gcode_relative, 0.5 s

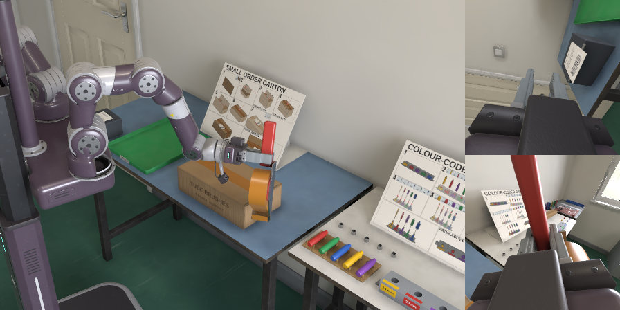R 503 -436 1083, 69 -72 -1, -67 -64 38, 26. L 180 466 916, 99 14 0, 1 -1 -100, 30. Base. Camera -347 -1600 2014, 45 71 -54, 85 -53 0

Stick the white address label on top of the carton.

T1 G91 G1 X0.0 Y-1.6 Z-1.6 A0.0 B0.0 C0.0 S0.0
T2 G91 G1 X1.3 Y-1.3 Z-33.6
M100 (base) 0.1 -0.1 0.0
